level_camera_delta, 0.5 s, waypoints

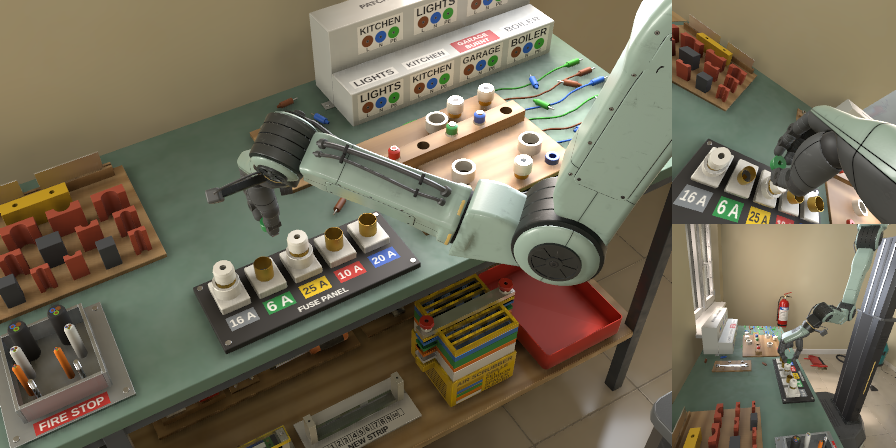R -156 834 838, 1 100 0, -32 0 95, 17, tips 19 36 149, 31 73 150, 8 70 150, -13 51 68. Base. Camera 975, -4 71 70, 100 6 0

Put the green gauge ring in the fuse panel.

R482551482500483501486t501509498i498496499m500496498r500499500
